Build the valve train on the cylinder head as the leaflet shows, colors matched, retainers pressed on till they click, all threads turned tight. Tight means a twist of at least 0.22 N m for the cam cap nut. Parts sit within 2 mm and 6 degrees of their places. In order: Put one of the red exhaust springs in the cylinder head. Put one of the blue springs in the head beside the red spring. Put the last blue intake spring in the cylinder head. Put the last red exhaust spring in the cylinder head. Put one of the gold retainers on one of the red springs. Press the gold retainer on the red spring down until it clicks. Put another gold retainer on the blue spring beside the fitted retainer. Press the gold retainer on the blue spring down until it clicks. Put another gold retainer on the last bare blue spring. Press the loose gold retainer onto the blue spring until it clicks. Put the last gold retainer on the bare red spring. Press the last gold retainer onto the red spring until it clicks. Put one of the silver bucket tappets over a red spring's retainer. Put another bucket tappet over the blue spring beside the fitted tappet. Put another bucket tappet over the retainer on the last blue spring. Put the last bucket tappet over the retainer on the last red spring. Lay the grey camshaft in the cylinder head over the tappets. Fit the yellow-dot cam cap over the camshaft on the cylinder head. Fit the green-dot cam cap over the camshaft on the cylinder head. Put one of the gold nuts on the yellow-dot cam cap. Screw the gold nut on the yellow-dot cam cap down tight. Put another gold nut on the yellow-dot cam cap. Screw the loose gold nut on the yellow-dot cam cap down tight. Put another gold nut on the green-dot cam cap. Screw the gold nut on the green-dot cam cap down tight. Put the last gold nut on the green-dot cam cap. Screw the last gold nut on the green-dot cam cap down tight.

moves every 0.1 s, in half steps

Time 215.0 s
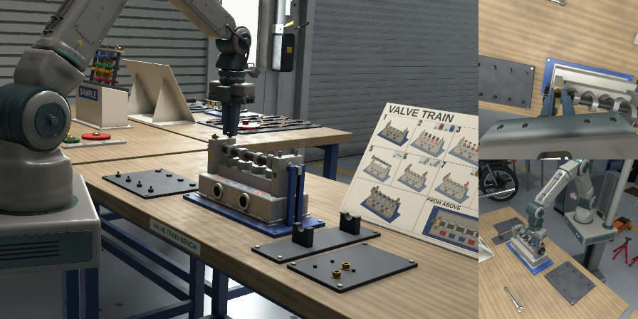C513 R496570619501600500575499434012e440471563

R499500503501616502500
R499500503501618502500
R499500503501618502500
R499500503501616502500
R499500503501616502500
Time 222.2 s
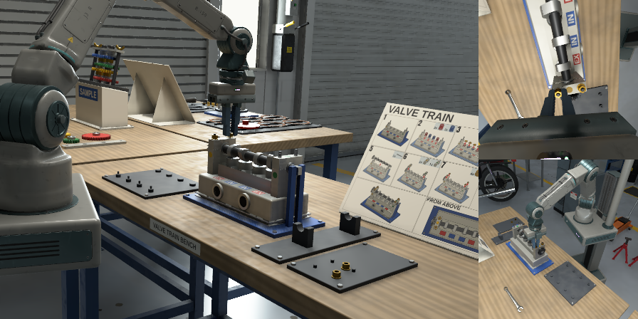C513 R496570619500600500409500459012e429474574

R499502503500598500500
R499502503501578502500
R499500503501552502500
R499500503500528500511
R499500503500512500500
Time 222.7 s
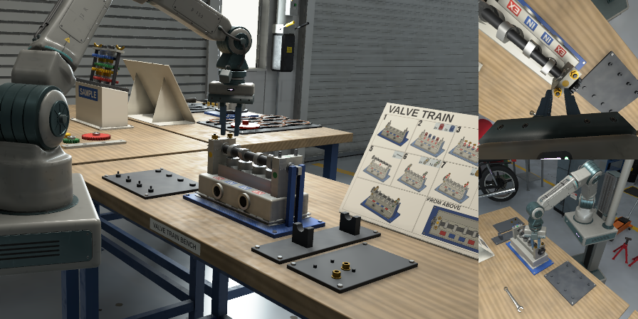C513 R496570619500600500401500511023e426476577

hold
R502500496
hold
hold
hold
R500500500500450500500
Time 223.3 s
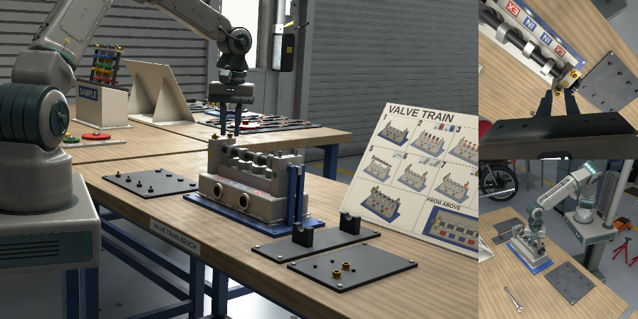C513 R496570619500600500401500512023e426476577

R500500500500402500500
R502500499502384499500e520490480
R502500499502382499500
R499500498499382498500
R500498500499384498500
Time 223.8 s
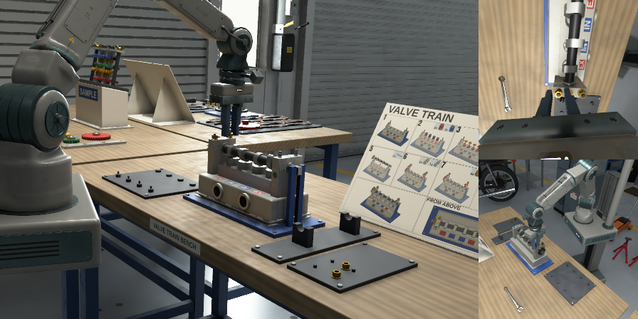C513 R496570619500600500430500428023e431474572

R500498500502384499500
R498500501502384499500
R500500500500382500500
R500500500499382498500
R499500498501384497500
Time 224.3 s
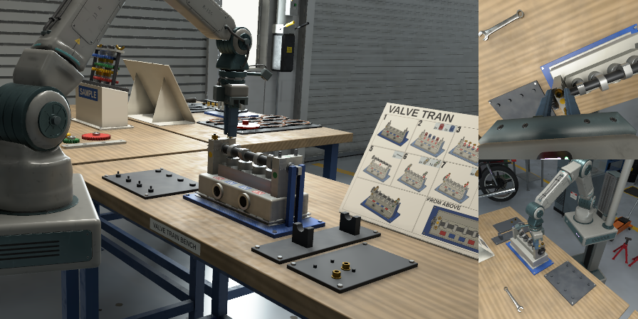C513 R496570619500600500544499410023e438472565

R499498498500384500500
R500498500500384500500
R500500500500382500500
R499500498500382500500
R500500500502384499500e516500485
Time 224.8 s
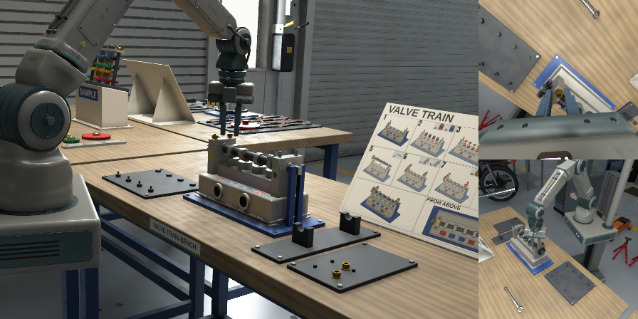C513 R496570619500600500600500499023e444471559

R500500500502384499500
R500500500499384498500
R501500497499384498500
R502500499500382500500
R501500497500382500500
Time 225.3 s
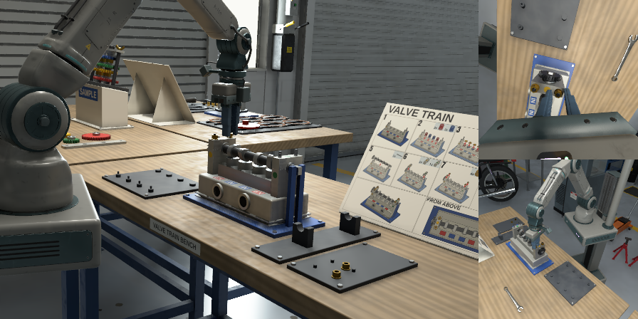C513 R496570619500600500545500589023e450472554

R502500499502386499500
R500500500502402499500
R500500500500422500500
R498500501500448500500
R500500500500472500477
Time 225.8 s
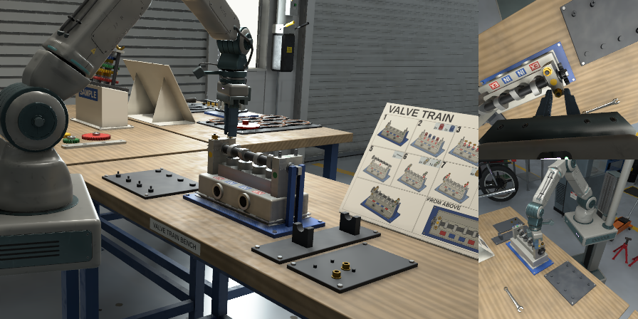C513 R496570619500600500466500594023e455473550

hold
R500500500500498500500
hold
hold
hold
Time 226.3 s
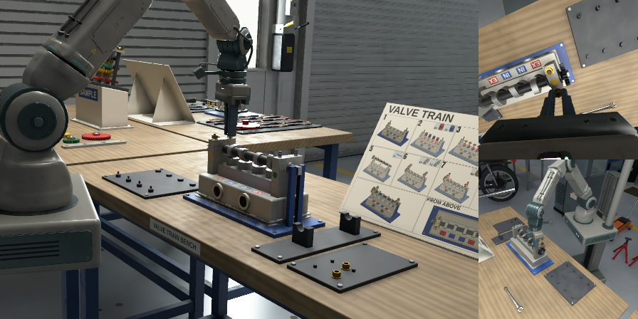C513 R496570619500600500461500592012e456473550

hold
hold
R498500501501546502500
R498500501501592502500
R498500501500610500500
R498500501500610500500
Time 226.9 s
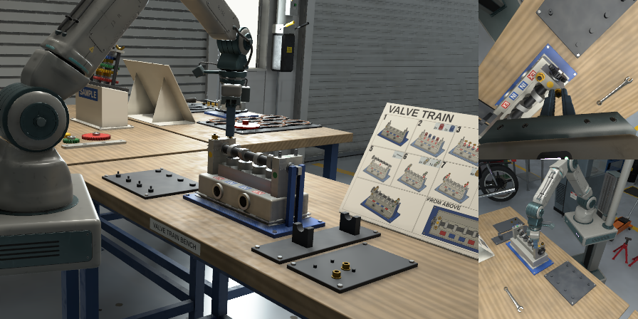C513 R496570619500600500505500600012e452472552

R498500501500610500500e472494523
R498500501500610500500
R498500501500610500500
R498500501501610502500
R498500501501610502500
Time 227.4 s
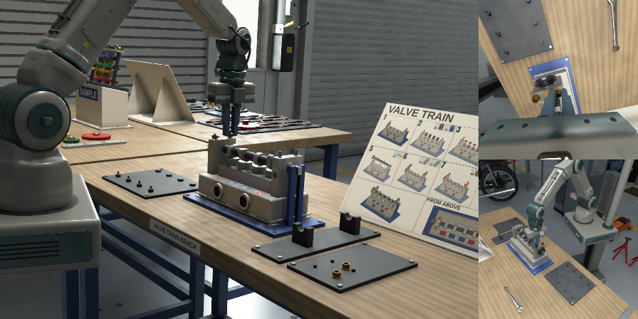C513 R496570619501600500593499536012e446471558

R498500501499610503500
R498500501499610503500
R498500501501610502500
R498500501501610502500
R498500501499610503500e476504525
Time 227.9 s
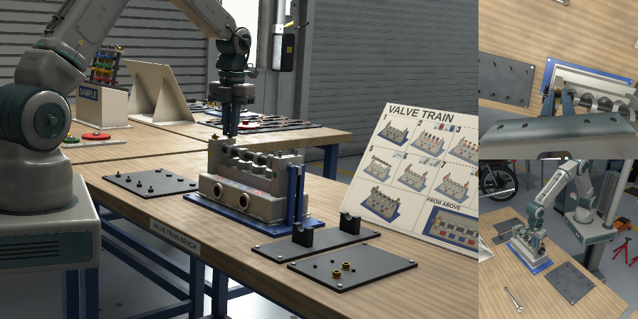C513 R496570619501600500578499438012e440471562

R498500501499610503500
R498500501501610502500
R499500503500610500500
R499500503499610503500
R499500503501610502500
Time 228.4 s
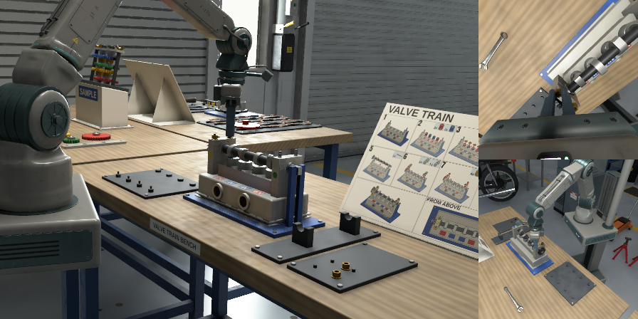C513 R496570619500600499485499401012e434472569

R499500503500608500500
R499500503500600500500
R499500503501588502500
R499500503501572502500e483510518
R499500503500560500500
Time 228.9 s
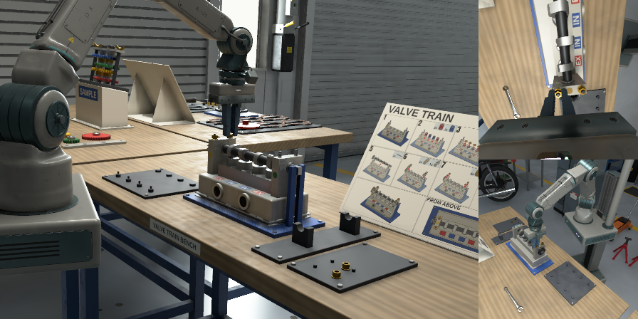C513 R496570619500600500418499442012e429475574

R499502503500546500500
R500502500500534500500
R502502499500520500500
hold
hold
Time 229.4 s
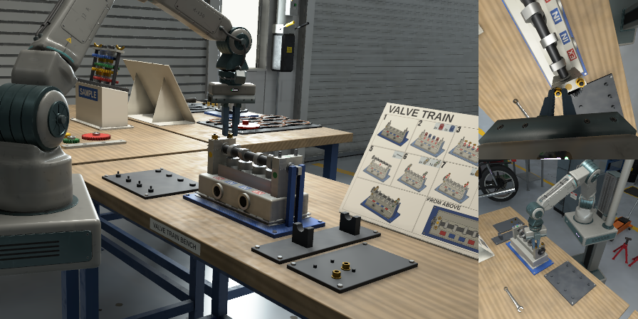C513 R496570619500600500404500471013e428475575

R502502499500500500510
hold
R499500498
hold
R500496500
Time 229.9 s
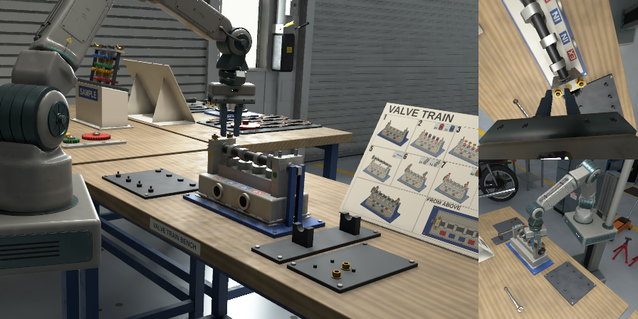C513 R496570619500600500404500471023e428475575

R502480499
R501462497
R504452488500498500500
R512454474500496500500
R525460450500492500500
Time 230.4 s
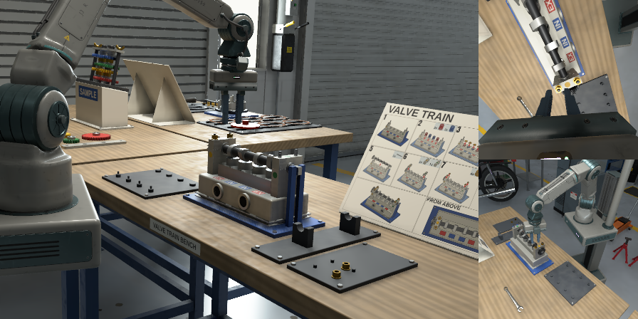C513 R497562617500600500405500470023e427472571

R534470428500486500506
R542482414500484500500
R544494405500484500500
R544504402500482500500
R546510401500482500500
